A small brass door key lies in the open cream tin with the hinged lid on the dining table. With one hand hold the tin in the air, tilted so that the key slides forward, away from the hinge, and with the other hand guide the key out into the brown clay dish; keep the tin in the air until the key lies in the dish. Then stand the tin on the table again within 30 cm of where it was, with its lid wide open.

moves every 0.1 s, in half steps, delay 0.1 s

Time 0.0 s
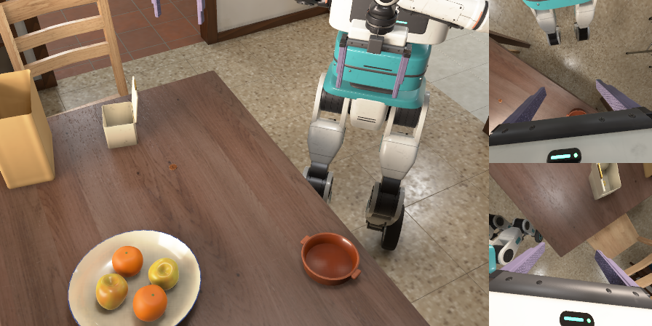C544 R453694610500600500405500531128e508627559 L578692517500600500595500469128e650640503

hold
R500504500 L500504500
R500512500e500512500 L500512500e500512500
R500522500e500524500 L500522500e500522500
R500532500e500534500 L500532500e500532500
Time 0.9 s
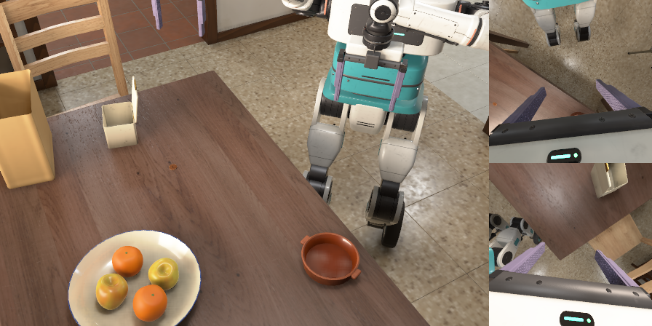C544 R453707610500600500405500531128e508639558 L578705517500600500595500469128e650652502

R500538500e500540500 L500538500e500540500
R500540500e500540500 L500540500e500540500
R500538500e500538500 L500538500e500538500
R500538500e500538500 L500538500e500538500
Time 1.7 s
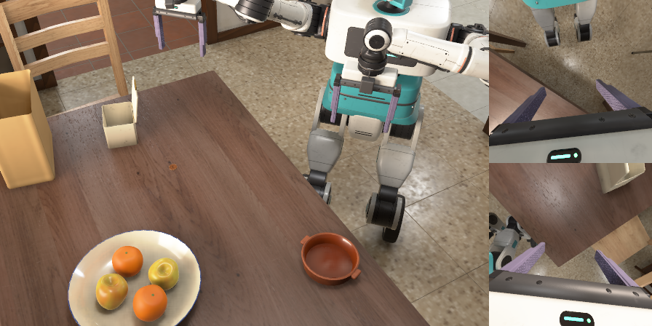C544 R453724610500600500405500531128e508656558 L578722517500600500595500469128e650669502

R500538500e500538500 L500538500e500538500
R500538500e500538500 L500538500e500538500
R500538500e500538500 L500538500e500538500
R500536500e500538500 L500536500e500538500
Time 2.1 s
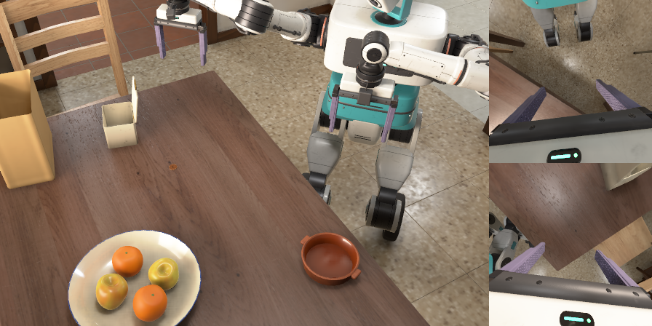C544 R453732610500600500405500531128e508665558 L578731517500600500595500469128e650678502

R500538500e500538500 L500538500e500538500
R500538500e500538500 L500538500e500538500
R500538500e500538500 L500538500e500538500
R500532500e501536502 L500532500e499534503
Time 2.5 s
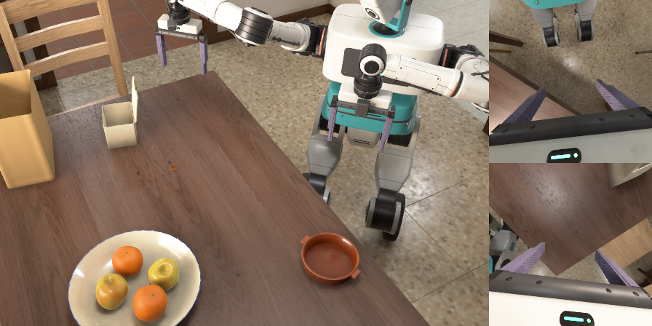C544 R453741610500600500405500531128e508673558 L578739517500600500595500469128e650686502

R500522500e503532503 L500522500e499530503
R500510500 L500510500
hold
hold
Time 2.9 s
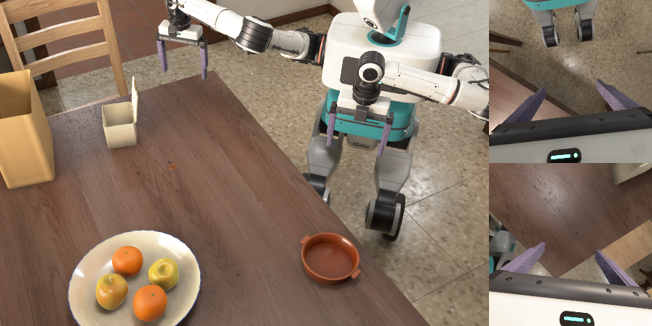C544 R453743610500600500405500531128e508677559 L578742517500600500595500469128e650690503

hold
hold
L500502500
Re504492505
Re510478511
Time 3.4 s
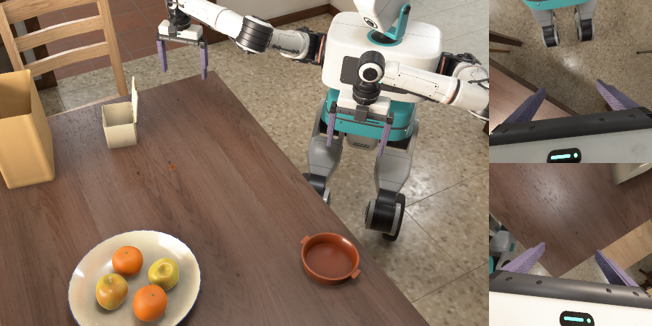C544 R453744610500600500405500531128e508676559 L578742517500600500595500469128e650690503

Re514470516
R499500498e514472514
R497502492497504503500
R493502486494508506500
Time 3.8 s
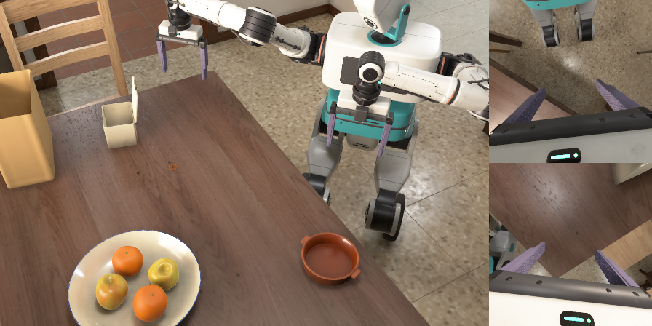C544 R453744610500600500405500531128e511671562 L578742517500600500595500469128e650690503

R487504475489514512500
R484506465484518516500
R481506458481520519500
R478506455480524522500
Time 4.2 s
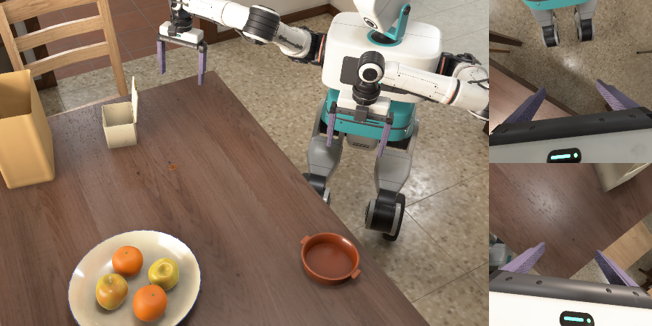C544 R450745603489599491409494542128e514670560 L578742517500600500595500469128e650690503

R478506455480524522500
R476504456480524522500
R476504456480524522500
R476504457480524522500e531498487
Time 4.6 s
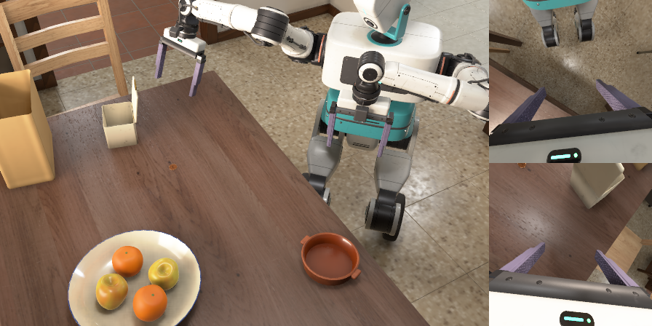C544 R445746593470593480421487559128e520671556 L578742517500600500595500469128e650690503

R476504457480524522500
R478502457479522520500
R478504457481522519500
R476504457480524522500
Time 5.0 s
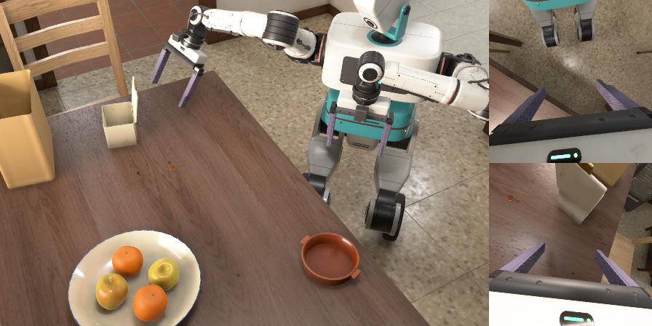C544 R440747584452583474435486575128e527672552 L578742517500600500595500469128e650690503

R476502457480524522500
R477500459480524522500
R477500459480522522500
R478502461480522522500
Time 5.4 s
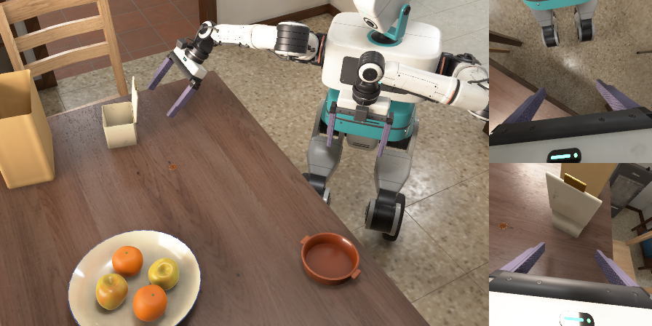C544 R434747575434570473453488587128e535677546 L578742517500600500595500469128e650690503

R478502463480524522500
R480500462482524521500
R482500466483520519500
R484500472484516516500
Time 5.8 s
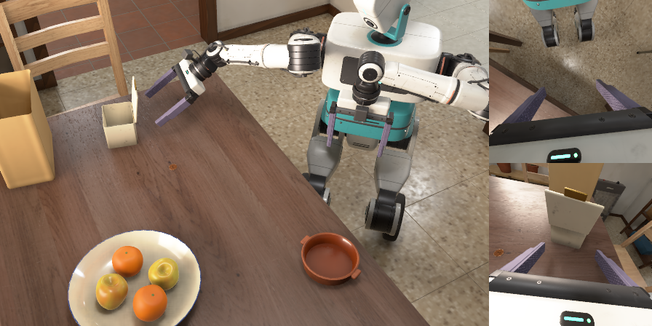C544 R430748566419555478470495595128e543687540 L578742517500600500595500469128e650690503

R489500481489512510500
R496500489494506506500
hold
hold
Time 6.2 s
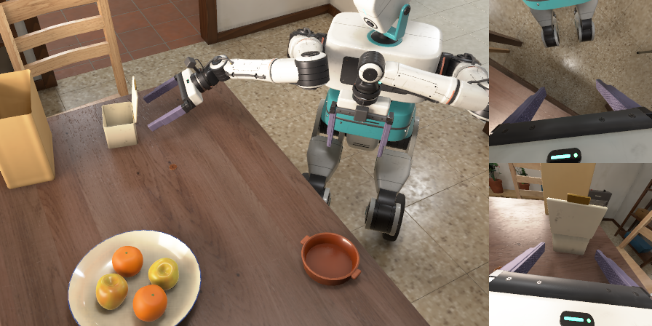C544 R428748563414547480478500598128e546692538 L578742517500600500595500469128e650690503

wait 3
R499500498
hold
hold
R484504497
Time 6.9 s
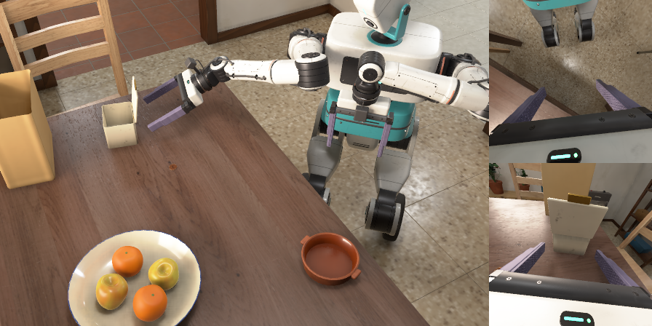C544 R428748563414547480478500597128e546692538 L578742517500600500595500469128e650690503

R466510495
R445522490
R431530486e439522500
R429534485e437526503
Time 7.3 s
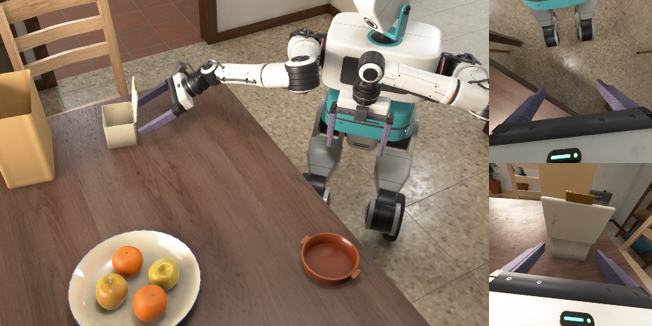C544 R417752561414547480478500597128e536695538 L578742517500600500595500469128e650690503

R436534487e446530502
R449528488e458528502
R463520490e470518504
R479512495
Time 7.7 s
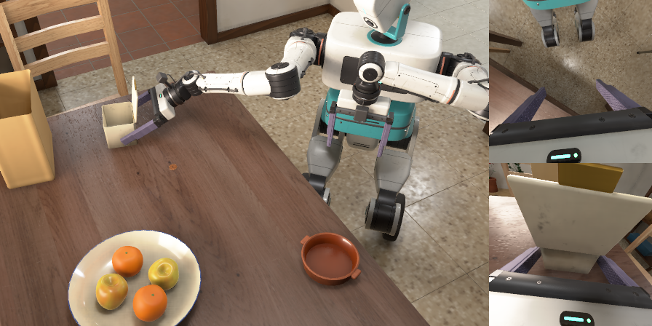C544 R405758558414547480478500597128e526701539 L578742517500600500595500469128e650690503

R491506499
R497500499
hold
R500500500500500500460
R500500500500500500460
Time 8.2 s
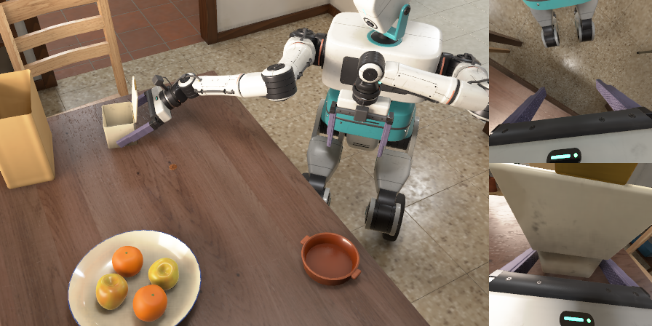C544 R404759558414547480478500597128e525701539 L578742517500600500595500469128e650690503

R500500500500500500460
R500500500500502500460
R500500500500500500490
R500500500500500500490
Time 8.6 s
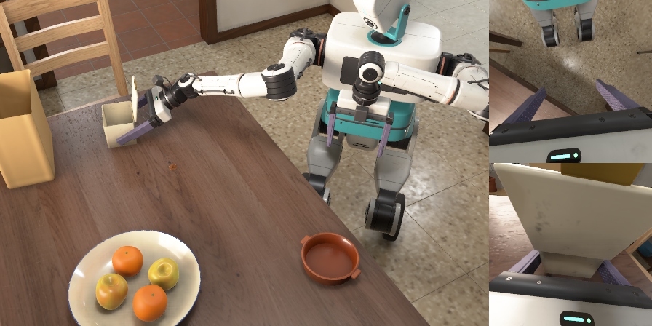C544 R404759558414547481478500598110e525701539 L578742517500600500595500469128e650690503

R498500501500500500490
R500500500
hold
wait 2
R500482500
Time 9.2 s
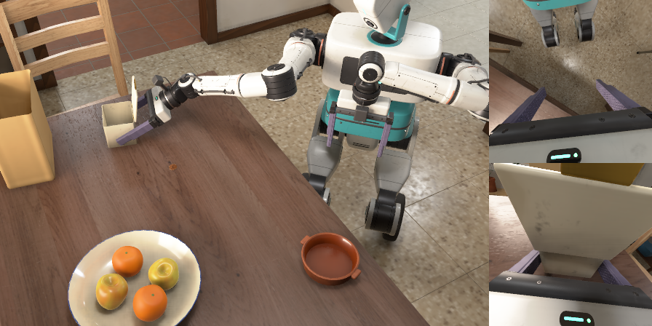C544 R404759558414547480478500597110e525701539 L578742517500600500595500469128e650690503

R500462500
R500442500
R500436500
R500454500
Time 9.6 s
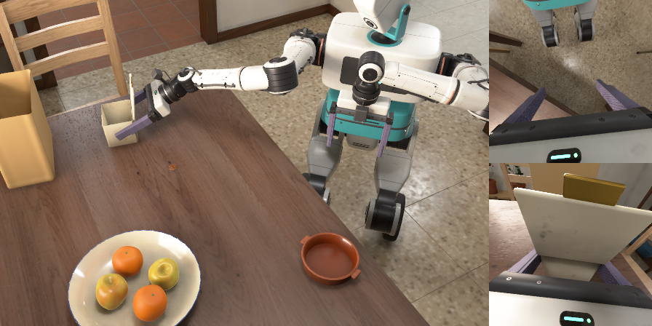C544 R404750558414547480478500598111e526692541 L578742517500600500595500469128e650690503

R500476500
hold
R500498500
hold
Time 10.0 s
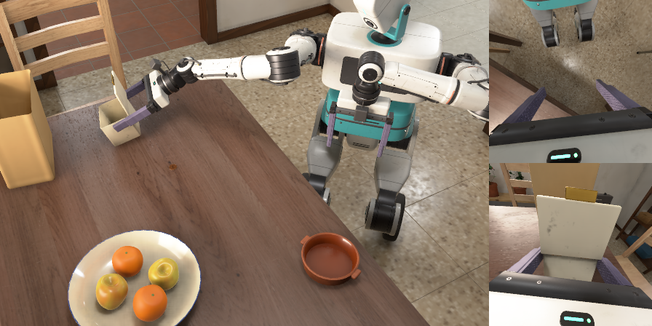C544 R404745558414547480478501598112e527690542 L578742517500600500595500469128e650690503

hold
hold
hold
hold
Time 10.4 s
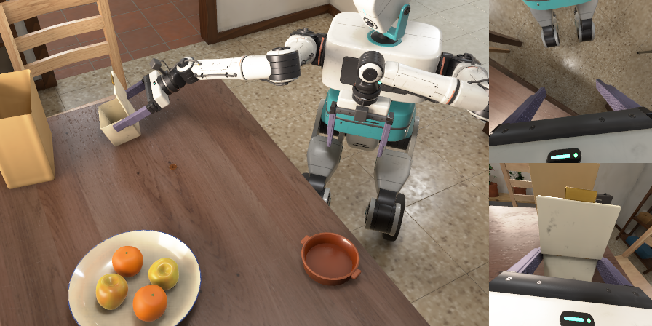C544 R404745558414547480478500598111e527690542 L578742517500600500595500469128e650690503

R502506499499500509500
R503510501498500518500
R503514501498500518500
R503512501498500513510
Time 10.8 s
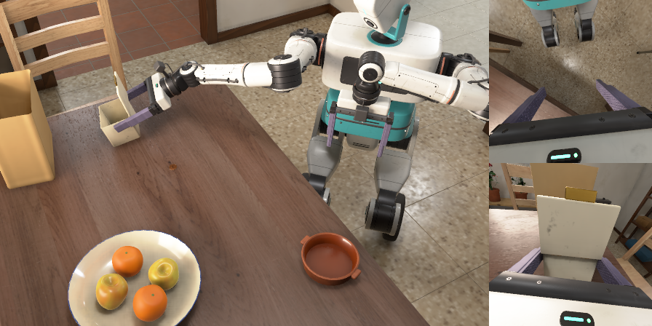C544 R404746558410539479478501597111e529700538 L578742517500600500595500469128e650690503

R501508502501500508504
hold
hold
hold
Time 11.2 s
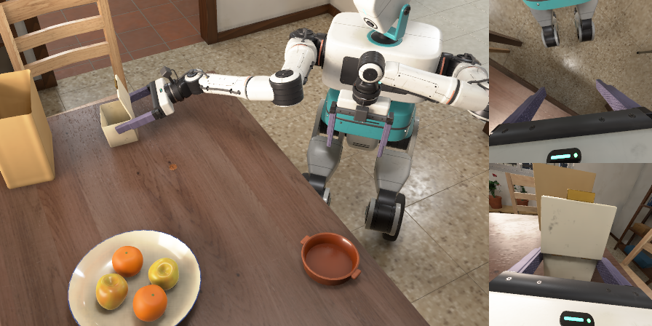C544 R404747558408534479477500597114e529705537 L578742517500600500595500469128e650690503

R500500500500502500500
R500502500
R502510499501500496500
R502520499502500493506
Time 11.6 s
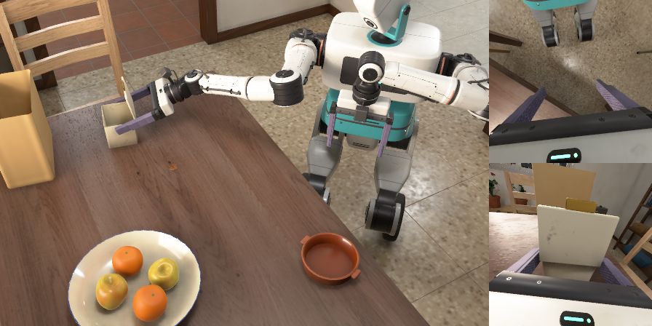C544 R404748558408534480478500598115e530704537 L578742517500600500595500469128e650690503

R504532501502500489500
R505542502504500486509
R505540502504500486500
R504534501502500489500
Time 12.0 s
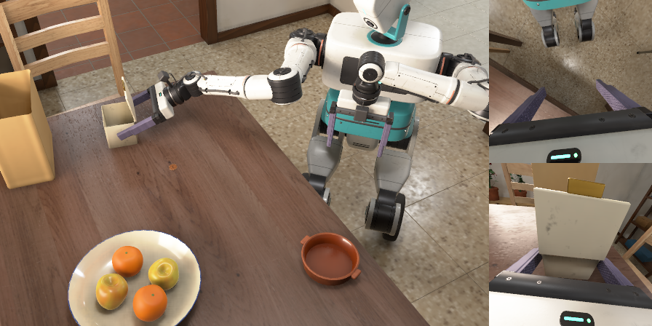C544 R405755558412543480478500598124e527703538 L578742517500600500595500469128e650690503

R502520499502500493500
hold
hold
hold
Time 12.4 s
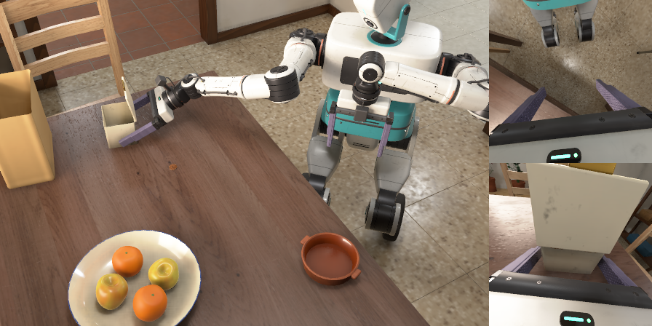C544 R406759558414547481478500598124e527702538 L578742517500600500595500469128e650690503

R500500500499500498460
R500500500500500500460
R500500500500500500460
R500500500500500500460
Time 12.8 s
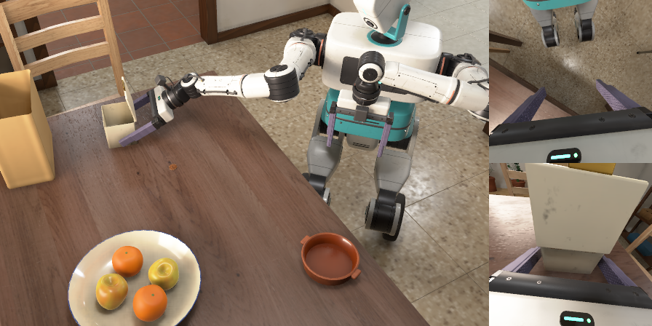C544 R406759558414547481478500598110e527702538 L578742517500600500595500469128e650690503

R501500502500500500490
R501500502500500500490
R500500500500500500490
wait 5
R500482500
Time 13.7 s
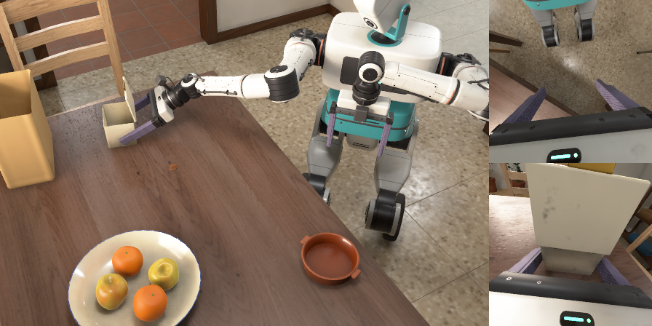C544 R406759558414547480478500598110e526702538 L578742517500600500595500469128e650690503

R500462500e503460509
R500440500
R501434502
R500452500
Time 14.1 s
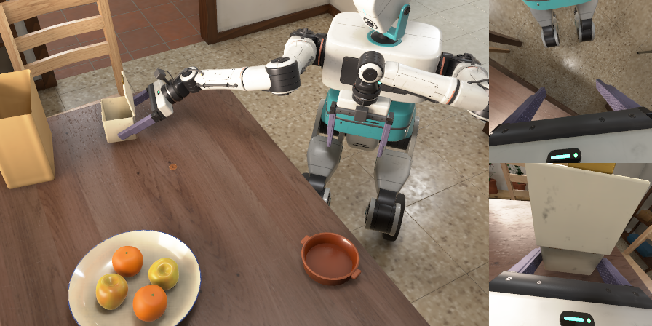C544 R406750558414547481478500598110e528692541 L578742517500600500595500469128e650690503

R500476500
hold
R500496500
hold
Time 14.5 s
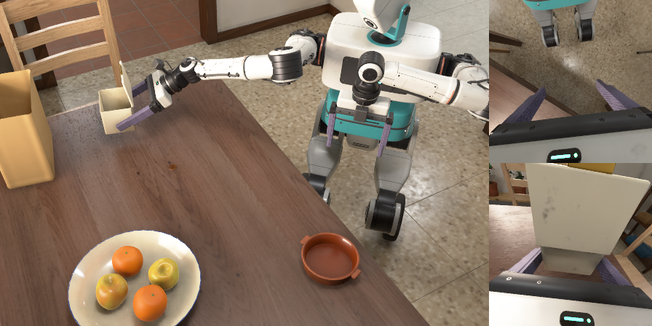C544 R406745558414547481478500598110e528689542 L578742517500600500595500469128e650690503

hold
R506498494500496500500 L497498499501496502500
R515498488500490500500 L494496496503494503495
R527496480502482499500 L490492491506488504500
R537494472501474497500 L486488486508482506490
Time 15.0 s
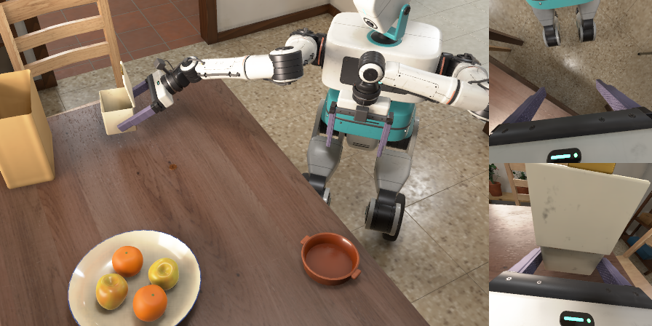C544 R408745557415547476473500596110e530689541 L577741516499600502596502472128e650690502

R545494465501468497500 L484486484510478505500
R551494463501464497500 L481484483511476507493
R554494460501462497500 L479484482510474509500
R556494459501462496500e496472514 L479484482510474509495
